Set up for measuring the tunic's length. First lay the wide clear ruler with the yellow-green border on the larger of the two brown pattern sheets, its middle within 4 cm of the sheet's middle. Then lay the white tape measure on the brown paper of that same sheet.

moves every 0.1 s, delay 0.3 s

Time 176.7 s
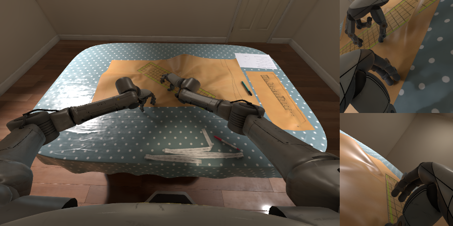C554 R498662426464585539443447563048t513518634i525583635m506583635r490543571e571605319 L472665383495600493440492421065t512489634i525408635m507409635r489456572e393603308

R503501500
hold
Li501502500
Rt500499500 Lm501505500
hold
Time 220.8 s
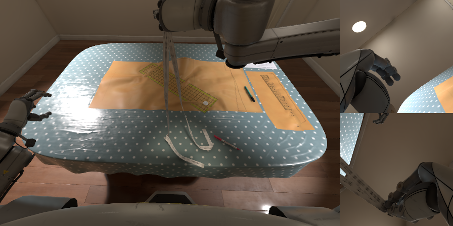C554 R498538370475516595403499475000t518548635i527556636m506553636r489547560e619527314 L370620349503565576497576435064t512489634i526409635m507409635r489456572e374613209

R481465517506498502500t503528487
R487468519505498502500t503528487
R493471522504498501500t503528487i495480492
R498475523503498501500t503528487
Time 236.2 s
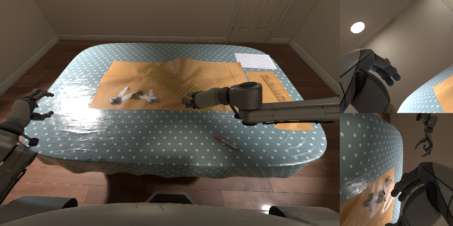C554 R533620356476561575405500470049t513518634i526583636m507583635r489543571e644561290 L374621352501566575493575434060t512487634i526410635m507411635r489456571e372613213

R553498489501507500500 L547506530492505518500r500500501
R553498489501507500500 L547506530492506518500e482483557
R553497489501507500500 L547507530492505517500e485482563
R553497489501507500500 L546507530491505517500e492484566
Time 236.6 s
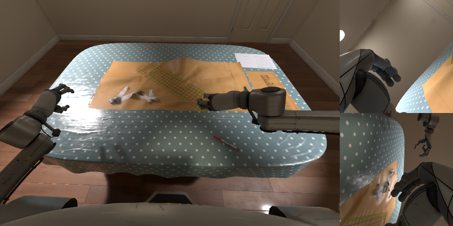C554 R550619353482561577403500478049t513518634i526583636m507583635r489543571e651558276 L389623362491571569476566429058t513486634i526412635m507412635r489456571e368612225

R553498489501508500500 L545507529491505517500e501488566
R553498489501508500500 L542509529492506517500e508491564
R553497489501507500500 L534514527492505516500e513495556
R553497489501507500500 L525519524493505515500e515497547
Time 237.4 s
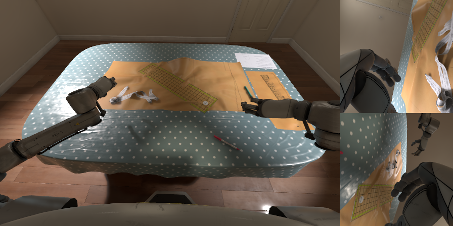C554 R595617343498560580400500497049t513518634i526583636m507583635r489543571e659552235 L422634387461573556440526424059t512487634i526412635m507412635r489456572e368605274

R553497489502508499500 L500505503
R553497489502508500500
R550497490501508500500
R543498491501507500500
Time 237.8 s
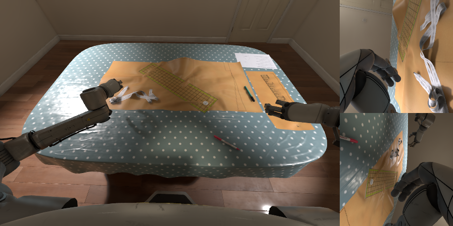C554 R621616338508559581400500509049t513518634i526583636m507583635r489543571e657549218 L424642393453571553434513426059t512487634i526412635m507412635r489456572e373605282

R531498494501505500500
R520498496500504499500
R510498498
hold
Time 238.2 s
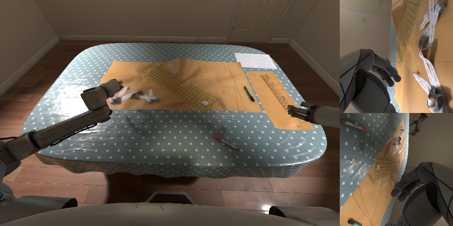C554 R641615334515557581402499519049t513518634i526583636m507583635r489543571e656550212 L424642393454571553434513426059t512487634i526412635m507412635r489456572e372605282

hold
hold
hold
hold
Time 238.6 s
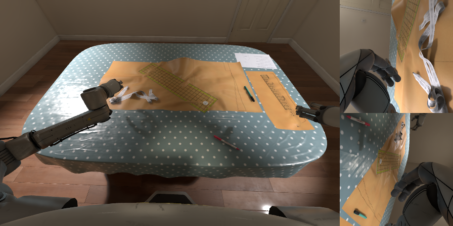C554 R645615334517558580402500521049t513518634i526583636m507583635r489543571e656549211 L424642393454571553434513426059t512487634i526412635m507412635r489456572e372605282

R497499499 L498500499
hold
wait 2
L498504500
L496510501
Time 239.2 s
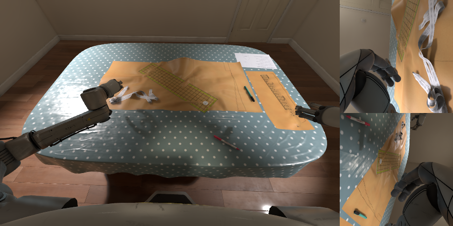C554 R644615334517558580402500521049t513518634i526583636m507583635r489543571e656549211 L424642393454571553434513426059t512487634i526412635m507412635r489456572e372605282

L492518503
L490524504
L491526504
L493523502500500500500
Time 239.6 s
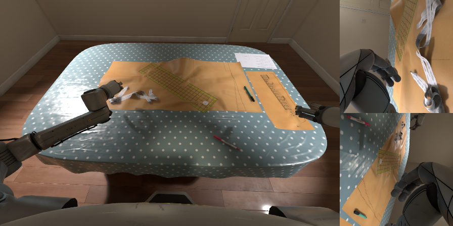C554 R644615334517558580402500521049t513518634i526583636m507583635r489543571e656549211 L422647394454571553434513426059t512487634i526412635m507412635r489456572e373607281

L496518501
L498513500
L499509499
L500505499
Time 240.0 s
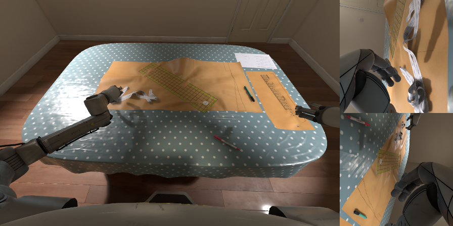C554 R644615334517558580402500521049t513518634i526583636m507583635r489543571e656549211 L419656395454571553434513426059t512487634i526412635m507412635r489456572e376611279

L499502499
hold
hold
Lt501496500i500504500m500503500
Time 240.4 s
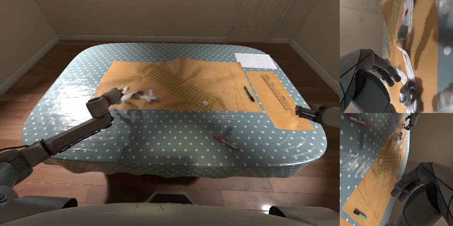C554 R644615334517558580402500521049t513518634i526583636m507583635r489543571e656549211 L419660395454571553434513426059t512487634i526412635m507412635r489456572e377614278

Lt501495500i500505500m500505500
Lt501495500i500505500m500505500
Lt501496500i500505500m500505500
Lt501496500i500505500m500505500
Li500505500m500505500
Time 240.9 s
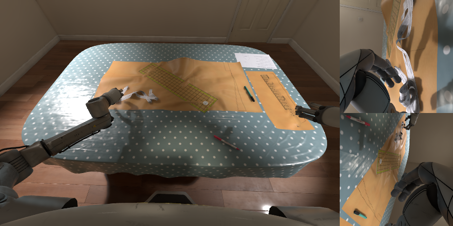C554 R644615334517558580402500521049t513518634i526583636m507583635r489543571e656549211 L419660395454571553434513426052t513483634i526416635m507415635r489456572e377614278

Lt500497500i500505500m500505500
Lt500497500i500504500m500505500
Lt500497500i500504500m500505500
Lt500497500i500504500m500505500
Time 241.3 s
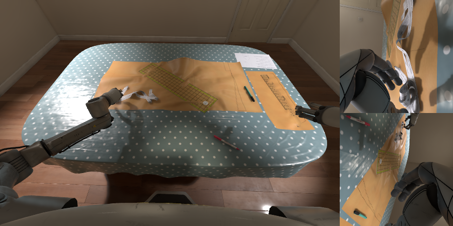C554 R644615334517558580402500521049t513518634i526583636m507583635r489543571e656549211 L419660395454571553434513426041t514479634i526422635m507421635r489456572e377614278

Lt500497500i500504500m500505500
Lt500497500i500504500m500505500
Lt500497500i500504500m500505500
Lt501497500i500504500m500505500
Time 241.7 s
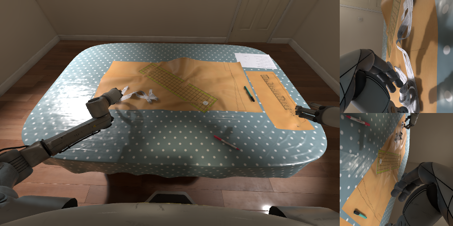C554 R644615334517558580402500521049t513518634i526583636m507583635r489543571e656549211 L419660395454571553434513426033t514476634i526427635m507427635r489456572e377614278

Lt501497500i500505500m500505500
Lt501496500i500505500m500505500
Li500505500m500505500
Lt501496501i500505500m500505500
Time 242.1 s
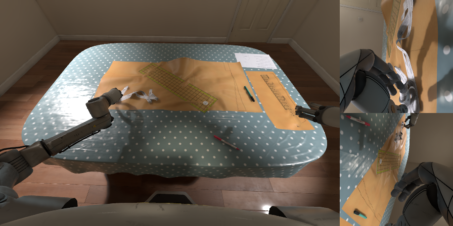C554 R644615334517558580402500521049t513518634i526583636m507583635r489543571e656549211 L419660395454571553434513426022t515472634i526433635m507434635r489456572e377614278

Lt501496501i500505500m500505500
Lt501496500i500505500m500505500
Lt501494500i500505500m500505500
Lt501494500i500505500m500505500
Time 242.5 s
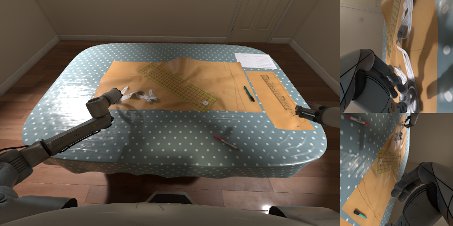C554 R644615334517558580402500521049t513518634i526583636m507583635r489543571e656549211 L419660395454571553434513426012t516468634i526439635m507440635r489456572e377614278

Lt501495500i500505500m500506500
Lt501495500i500506499
Lt501495500
Lt501495500
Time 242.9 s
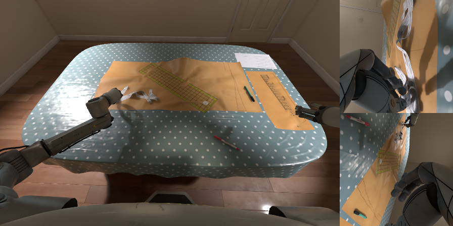C554 R644615334517558580402500521049t513518634i526583636m507583635r489543571e656549211 L419660395454571553434513426001t516462635i526444636m507446636r489456572e377614278

Lt501494500
Lt501493499
Lt501492499
Lt501493498i499503499m499503498
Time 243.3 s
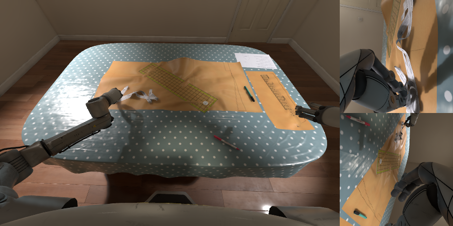C554 R644615334517558580402500521049t513518634i526583636m507583635r489543571e656549211 L419660395454571553434513426000t517458635i526448635m507448636r489456572e377614278

Lt502483494i497509497m499509495r500500498
Lt504471486i495514493m498514491r500500497
Lt505463481i493518492m497518489r500500497
L499498499t505465481i492516492m497517489r500500497
L499495499t504468483m498514491r500500497
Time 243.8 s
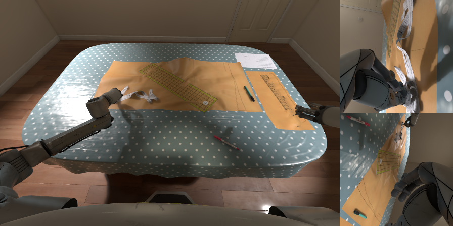C554 R644615334517558580402500521049t513518634i526583636m507583635r489543571e656549211 L419660395454571553434513426000t518454635i528449635m508449636r489456570e377614278

L499490499t503471484i491519491m499504497r500500497
L500483500t503472484r500500497
L499475500t503473485r500499497
L496469501500500502500t499507502i497501499m502483508r500499497e489479509
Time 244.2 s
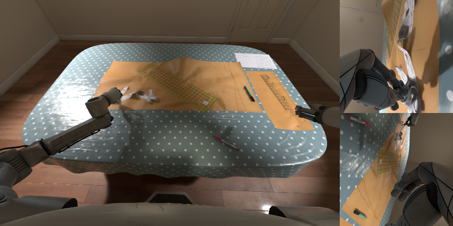C554 R644615334517558580402500521049t513518634i526583636m507583635r489543571e656549211 L419658395454571553434513426000t519447632i528445636m505463627r489456567e377613278

L495464503501500503500t498508502i498499500r500499501e488476511
L492462506502500505500t499508501r500500504
L489460508502500506500t500503500i499502500m500492504r500501505
L487458509502500507500t500502500
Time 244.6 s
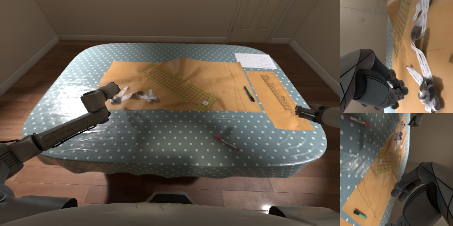C554 R644615334517558580402500521049t513518634i526583636m507583635r489543571e656550211 L418647396452570554434512426000t519449633i528444636m506457630r489455563e373608280

L486458509503499508500t500501500i499503499r500501500
L486457509503499508500r500499498
L486457509503500508500
L486458509503500508500m500495502
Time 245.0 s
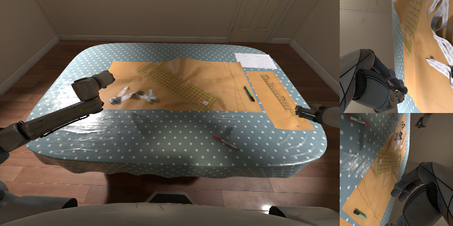C554 R644615334517558580402500521049t513518634i526583636m507583635r489543571e656549211 L413630399446563556433508426000t519450632i528443637m506452632r489456568e369597285

L486460508502500508500
L488464507502500507500e496477508
L490470506502500506500t500502500e497480507
L493479504502500504500
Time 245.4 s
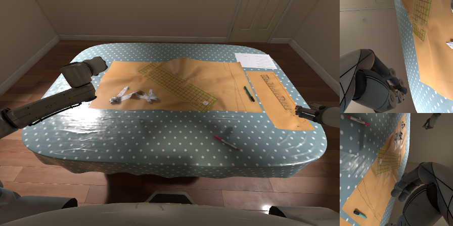C554 R644615334517558580402500521049t513518634i526583636m507583635r489543571e656549211 L407612404439554558433504426000t519450632i528443636m506451632r489455566e366587288

L496487502
L498494500i499502500
hold
hold
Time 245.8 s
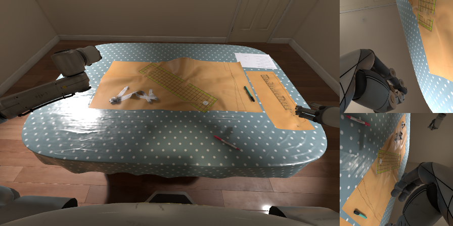C554 R644615334517558580402500521049t513518634i526583636m507583635r489543571e656549211 L404600407435547560432500426000t519451632i528443636m506451632r489455566e364578291

L501504500500501500500i500502499
L504509501499503499500t499507501i501495501m500490504
L508516503499506497500t496520502i502485502m500481504r500501503
L510522505498508496500t495530501i501477501m500469504r500501505
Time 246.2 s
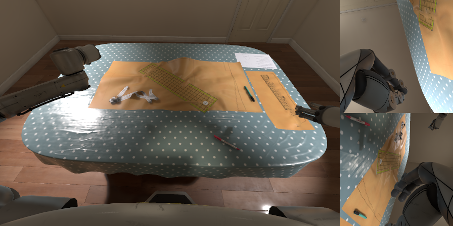C554 R644615334517558580402500521049t513518634i526583636m507583635r489543571e656549211 L404600407435547560432500427000t519451632i528443636m506451632r489455566e364578291

L512528506498510496500t496527500i500480500m500480500r500501505
L515530507498511495500t497516499i499487498m500484499
L516532507497511495500t499506500i497493498
L515532507497511495500t500501501m501495500
